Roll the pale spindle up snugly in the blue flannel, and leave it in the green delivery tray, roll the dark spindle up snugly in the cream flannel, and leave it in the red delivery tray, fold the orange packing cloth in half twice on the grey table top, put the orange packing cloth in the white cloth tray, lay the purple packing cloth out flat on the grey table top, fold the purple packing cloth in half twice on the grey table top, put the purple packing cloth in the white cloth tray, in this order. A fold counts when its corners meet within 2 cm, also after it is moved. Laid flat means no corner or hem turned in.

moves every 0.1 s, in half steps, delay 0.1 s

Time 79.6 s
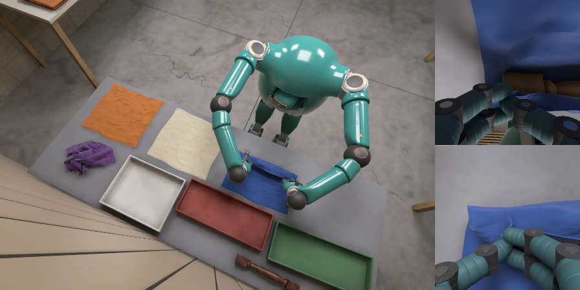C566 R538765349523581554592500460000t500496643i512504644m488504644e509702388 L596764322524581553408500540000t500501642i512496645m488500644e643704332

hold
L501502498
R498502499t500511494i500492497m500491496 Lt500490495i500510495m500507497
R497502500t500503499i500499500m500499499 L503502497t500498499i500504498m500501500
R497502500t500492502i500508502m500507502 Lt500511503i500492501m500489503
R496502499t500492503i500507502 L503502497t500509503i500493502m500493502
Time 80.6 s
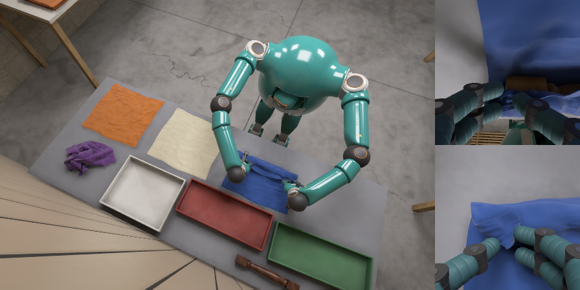C566 R536766348524581554592500460013t500484646i512514646m488515647e509702388 L597765321524581554408500540008t500514645i512488646m488488646e643704332

R492500494t500494500i500507500m500506500 L502500488t500508500i500491500m500492500
R490498490t500498500i500502500m500502500 L499498486t500502500i500497500m500498500
R490498490t500494500i500506500m500507500 L499498486t500508500i500492500m500492500
R492498488t500495500m500505500 L499498486
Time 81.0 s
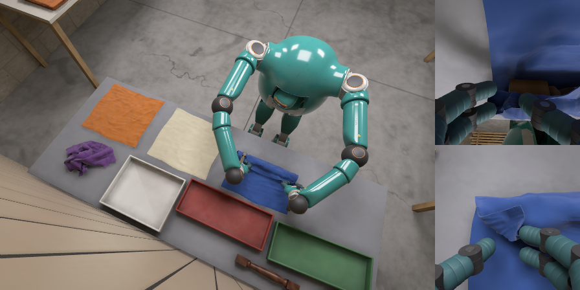C566 R534766347524581554592500460022t500480645i512519646m488519646e510703387 L597765319524581554408500540021t500520645i512482646m488482646e641705333

R493496489496500502500i500504500 L497496487496500502500
R495492491491500505500 L496492489489500504500
R496488492485500506500 L495486491485500506500
R498482490482500506500e474466513 L495482491484500507500
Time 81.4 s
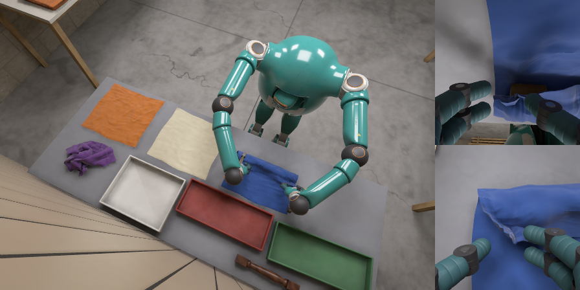C566 R533765344522584550592500460031t500475645i512523646m488524647e511702387 L596763315522584549408500540032t500525645i512476647m488476646e641704333

R499478489482500509500 L495480491484500507500
R500474490484500507500 L495476491484500507500
R500474490485500506500 L494474495485500509500
R499474492485500506500 L493474497487500507500
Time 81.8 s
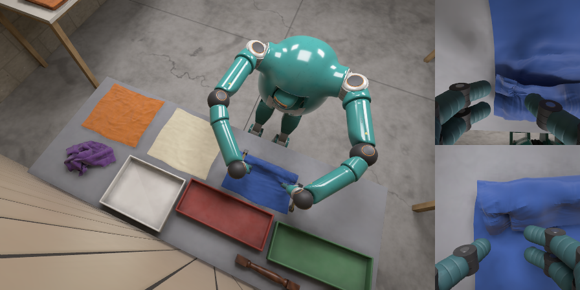C566 R533761342517590540592500460031t500475645i512524646m488524647e506695390 L595760313518590540408501540032t500525645i512476647m488476646e646699332

R502480494489500504500 L495480496489500504500
R501486496492500504500 L495484496492500504500
R501492496
L498496499
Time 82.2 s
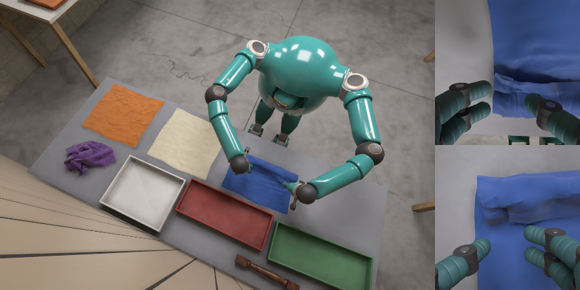C566 R533756340514594532592500460031t500475645i512524646m488524647e503691392 L594755313514594532408500540032t500525645i512476647m488476646e650695332

L500500500500500500500
hold
hold
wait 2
R501500506496500502500 L498500506496500502500t500499500
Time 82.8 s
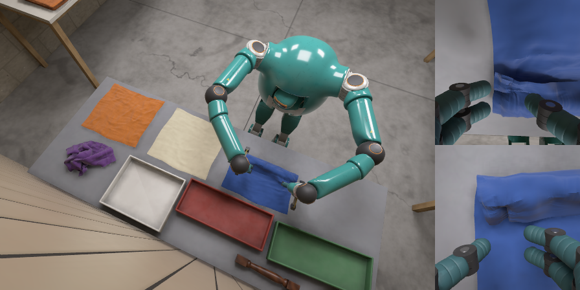C566 R533756340514594532592500460031t500475645i512524646m488524647e503690392 L594755312514594532408500540032t500525645i512476647m488476646e650695332

R502500510492500504500t500501500 L493500515492500504500t500500501
R503498515485500506500t500504499i500497499m500497499 L490500522488500506500t500496499i500503499m500503499
R504500521482500506500t500503500i500497500m500497500 L487498528484500507500t500497500i500503500m500503500
R506500525480500509500t500505498i500496499m500496499 L487498536480500509500t500496499i500503500m500503500
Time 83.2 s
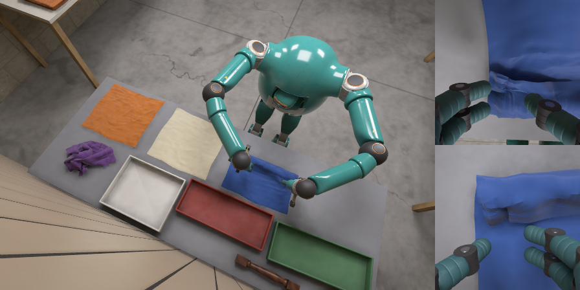C566 R533756341512595528592500460031t500475645i512524646m488524646e500688395 L593755314512595528408500540031t500525646i512476646m488476646e653694331

R507500526477500510500t500502501i500498501m500498501e467470535 L488500537476500511500t500491498i500506499m500506499
R507500526476502511500t500503500i500499500m500498500 L490500535476500511500t500499500i500501500m500501500e529482503
R507500526476502511500t500508498i500495499m500494499 L492500532476500511500t500494499i500505499m500505499e527478504
R507500523474500510500t500501500i500499500m500499500 L495500529476500511500t500501501i500501501m500501501e527484504
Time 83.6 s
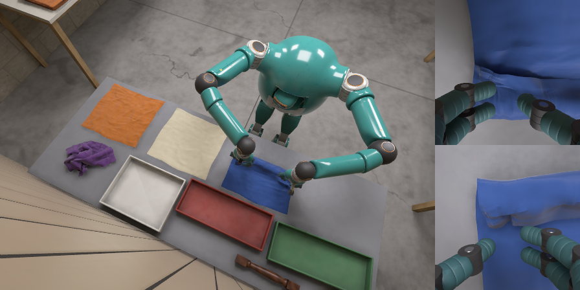C566 R534756347504599510592500460023t500480645i512520646m488520646e492683402 L590755322505599510408501540019t500518644i512481646m488481646e660691332

R505504522474500510500t500505499i500495499m500495499 L500506526477500512500t500497500i500502500m500502500e530492504
R508508519477500510500t500499502i500499501m500499501 L505508522478500511500t500501501i500501501m500501501
R509512518477500510500t500502500i500498500m500498500 L508514519478500511500t500497499i500502499m500502499
R506520515480500509500t500508497i500494498m500494498 L506522515480500509500t500492497i500507498m500506498
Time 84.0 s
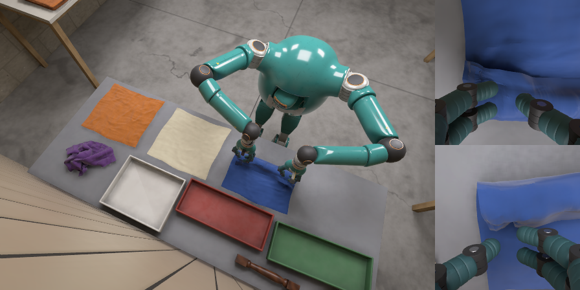C566 R535756351497600493591500460015t500485644i512517646m488516646e488679408 L589755327497600493408500540016t500516645i512483646m488483646e665688333

R504526511484500507500t500501500i500499500m500499500 L506526512484500507500t500500501i500501500m500501500
R502524507488500506500t500502500i500498500m500498500 L505522509488500506500t500498500i500502500m500502500
R503516505492500504500t500496502i500501501m500502501 L502516507492500504500t500504502i500499501m500499501
R502510504496500502500m500501501 L500510503496500502500t500498500i500501500m500501500
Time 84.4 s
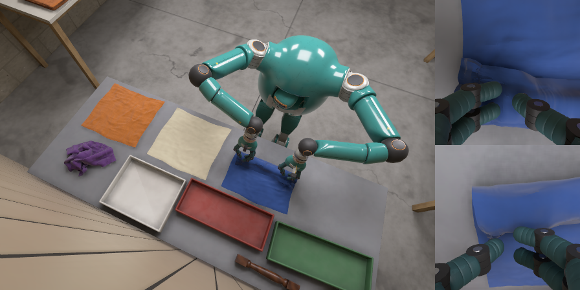C566 R537761353490597478592500460009t500488644i512514646m488513646e487680409 L590760330490597478408500540010t500514644i512486646m488486646e668690333

Rt500497501i500501501 Lt500502501i500499501m500500501
Lm500500501
hold
hold
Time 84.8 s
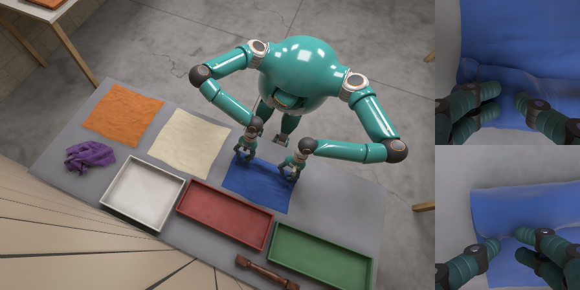C566 R537762354490597476592500460013t500485645i512515647m488515647e487681409 L590762330490597477408500540012t500515645i512485647m488486647e669690333

hold
R500502500 L500502500
R498504499
L500504500
R500504500
R501504498 L498504499
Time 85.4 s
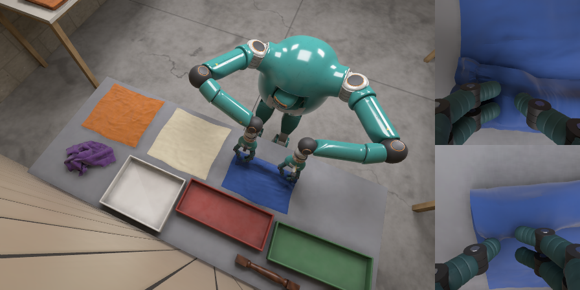C566 R537763354490597477592500460013t500485645i512515647m488515647e487681409 L590762330490597477408500540012t500515645i512485647m488486647e669691333

R501504498 L500504497
L501504498
R498502499
R498504499 L500502500
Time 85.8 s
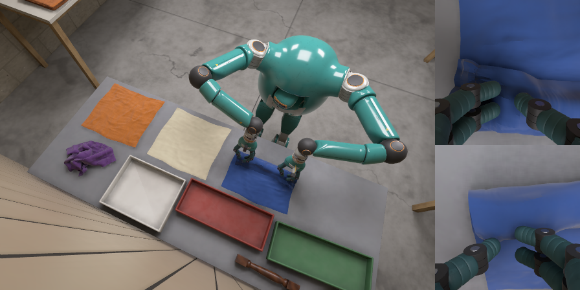C566 R537764353490597477592500460013t500485645i512515647m488515647e487681408 L590763329490597477408500540012t500515645i512485647m488486647e668691333

L500504500
R500504500 L500504500
R501504498 L500504500
hold
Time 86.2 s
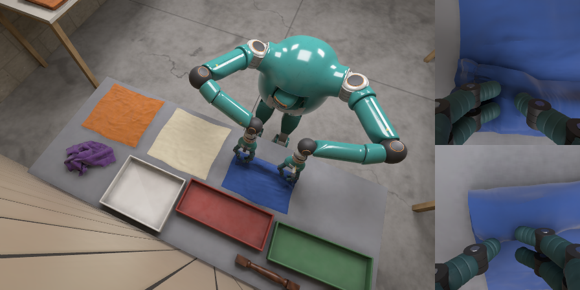C566 R537765353490597477592500460013t500485645i512515647m488515647e487682408 L590763329490597476408500540012t500515645i512485647m488486647e668691333

R498504499
R498504499 Lm500499500
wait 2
R498504499 L498504499m500499501
R497504495 L497502497
R495502493 L497502495
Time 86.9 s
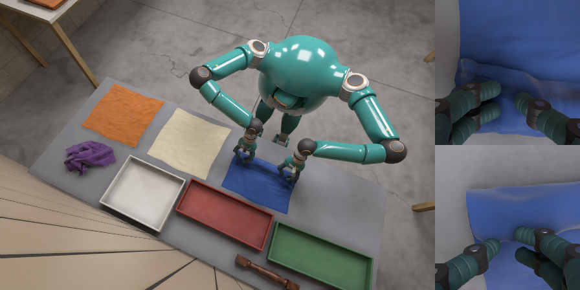C566 R537765353490597476592500460012t500485645i512514646m488515647e487682408 L590763329490597476408500540012t500515645i512485647m488486646e668691333

R495502493i500501501 L496502492m500499501
R495502493 L496502492
R498502493 L496502492499500502500m500498501
R498502493 L496502492
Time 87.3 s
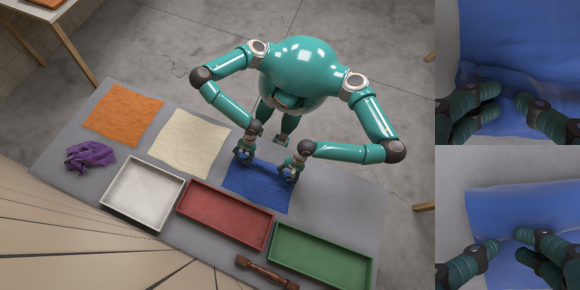C566 R536765352490597477592500460012t500485645i512514646m488515647e487682408 L590763328490597477408500540012t500515645i512485647m488486646e668692333

R496502492 L496502492
R496502492i500502501 L495504493
R497504495 L497504495
R497504495 L497504495m500497501
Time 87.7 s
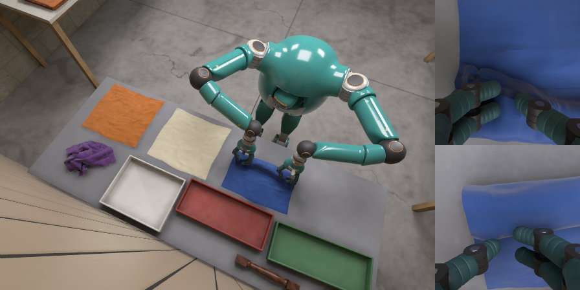C566 R535765350490597477592500460012t500485645i512513646m488515647e487683408 L589763327489597476408500540012t500515645i512485647m488486646e668692333

R496504492i500503502 L496504492
Lm500497502
hold
Ri500504502
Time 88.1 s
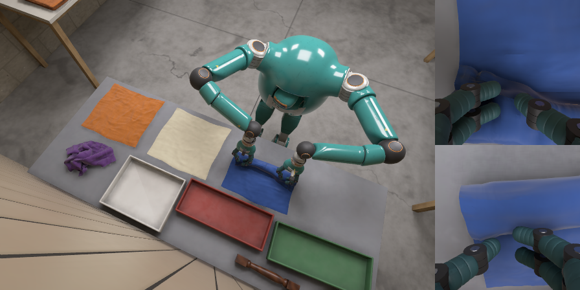C566 R535765349490597476592500460012t500485645i512513646m488515647e487683407 L589763326489597476408500540012t500515645i512485647m488486646e667692332

hold
Ri500505502
R498504499 L500506497
R497504497 L498504496
R497504495i500506502 L497504495
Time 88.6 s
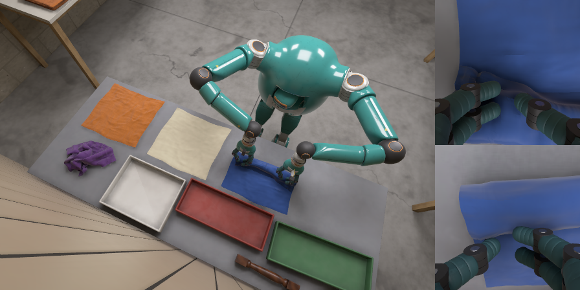C566 R535765349490597476592500460012t500485645i512513647m488515647e487683407 L588763325489597476408500540012t500515645i512485647m488486646e667692332

R497504495 L497504495m500496502
R497504495 L497504495
R498504496 L499504494
R499504494 L499504494
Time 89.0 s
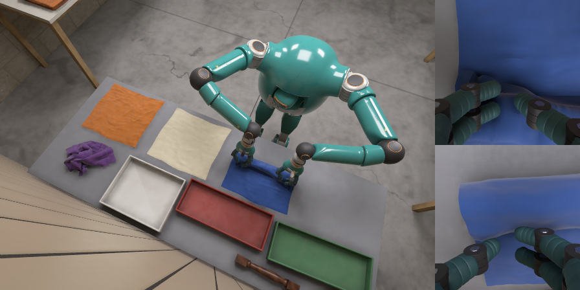C566 R534765348490597476592500460013t500485645i512515647m488515647e487683407 L588763324489597476408500540012t500515645i512485647m488486647e667692332

R499502494i500504501 L499504494m500496501
R498502496 L497504495
R498504496 L497504495
R498504496 L499504494
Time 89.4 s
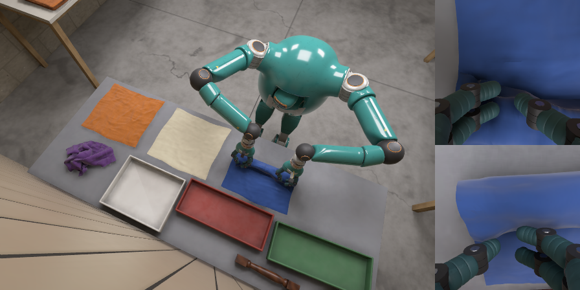C566 R534765347490597476592500460014t500485645i512517647m488515647e488683407 L587763323489597476408500540013t500515645i512485647m488485647e666692332

R499504494i500501500 L499504494
Lm500498501
R500502497
Ri500501500 L500502500
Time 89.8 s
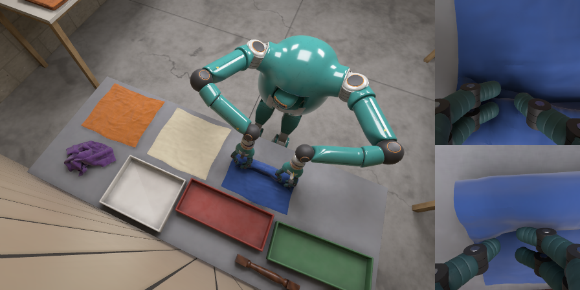C566 R534766346490597477592500460014t500485645i512516647m488515647e488684406 L587764322489597476408500540013t500515645i512485647m488484647e666692332

Ri500500501 Lm500499500
Ri500499500
R498502499 L500504497
R498504496i500498499 L498504496
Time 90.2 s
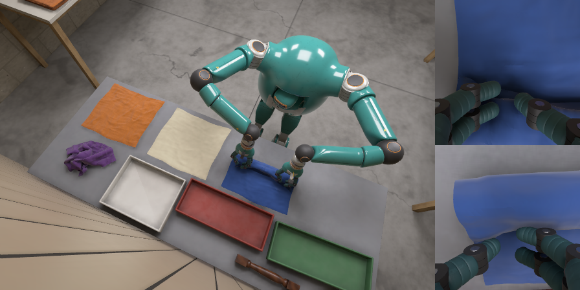C566 R534766346490597476592500460014t500485645i512516647m488515647e488684406 L587764322489597476408500540013t500515645i512485647m488485647e666692332

R497506495 L498504496
R497506495 L498504496m500499501
R498506493 L498504496m500500501
R499506494i500499500 L498504496
